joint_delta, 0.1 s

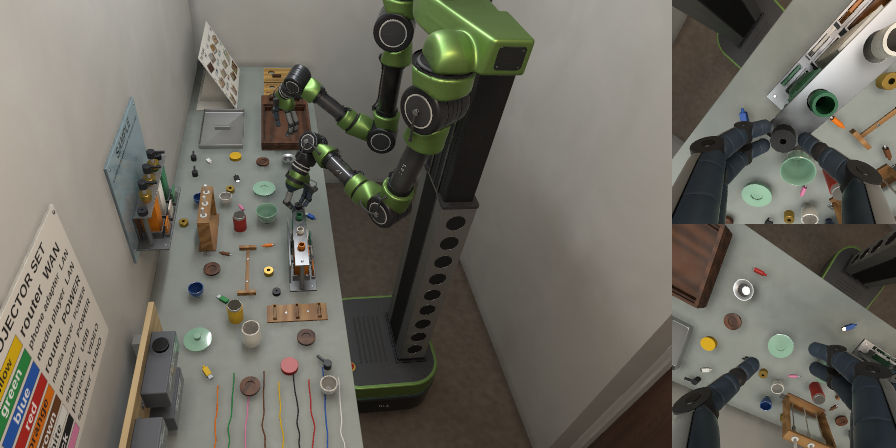R joints 19 -8 131 -22 -89 -150, 404 -375 276, 1 0 -100, -58 82 0, 53, tips 0 -36 145, 12 35 147, -12 35 146. L joints -55 5 96 -38 -100 -95, 368 -83 152, -4 -3 -100, 79 61 -5, 29, tips 0 24 145, 12 -22 146, -12 -22 146. Torso joints 829. Base. Camera 466 1187 1288, -13 -71 -69, -99 12 7

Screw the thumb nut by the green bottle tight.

R500500500500500500499t500500500i500500500m500501500 L503534457502385662493t500496500i500504500m500505500
